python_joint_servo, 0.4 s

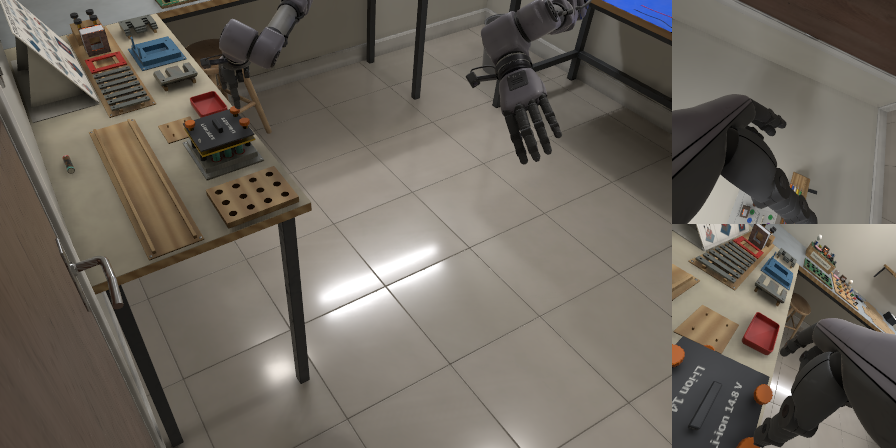R joints -15 9 98 -14 -111 139, 216 -413 945, 0 0 -100, -77 -63 0, 60, tips 15 -5 124, 25 98 126, 5 43 74, -11 40 66, -27 37 59. L joints -10 20 122 159 57 -169, 480 332 1119, 34 53 -78, -92 2 -39, 96, tips 15 12 123, 26 -105 124, 5 -106 125, -16 -106 122, -40 -102 103. Torso joints 698. Base. Camera 1427 305 1778, -68 -25 -69, -32 95 -2
right.servo_j([-0.263, 0.164, 1.702, -0.252, -1.945, 2.426])
right.gripper.move(0.060)
right.move_thumb(0.015, -0.005, 0.124)
right.move_index(0.025, 0.098, 0.126)
right.move_middle(0.005, 0.043, 0.074)
right.move_ring(-0.011, 0.040, 0.066)
right.move_little(-0.027, 0.037, 0.059)
left.servo_j([-0.174, 0.347, 2.133, 2.771, 0.988, -2.955])
left.gripper.move(0.096)
left.move_thumb(0.015, 0.012, 0.123)
left.move_index(0.026, -0.105, 0.124)
left.move_middle(0.005, -0.106, 0.125)
left.move_ring(-0.016, -0.106, 0.122)
left.move_little(-0.040, -0.102, 0.103)
torso.move(0.698)
base.move(0.000, 0.000, 0.000)

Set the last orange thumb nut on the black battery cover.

right.servo_j([-0.361, 0.189, 1.919, -0.385, -1.904, 2.051])
right.gripper.move(0.037)
right.move_thumb(0.015, 0.013, 0.124)
right.move_index(0.024, 0.081, 0.126)
right.move_ring(-0.011, 0.040, 0.065)
left.servo_j([-0.173, 0.345, 2.133, 2.770, 0.988, -2.956])
